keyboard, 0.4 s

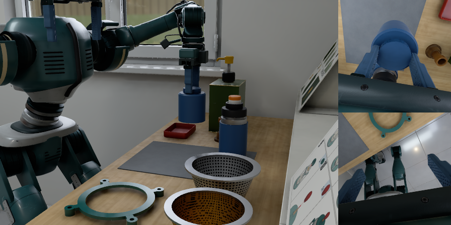R -206 21 822, 0 100 0, -61 0 -79, 110. L 69 187 1105, 0 100 0, 38 0 93, 53. Base. Camera 399, 0 23 97, 100 1 0

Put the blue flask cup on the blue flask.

L> d30 r73 s13 q43 x9
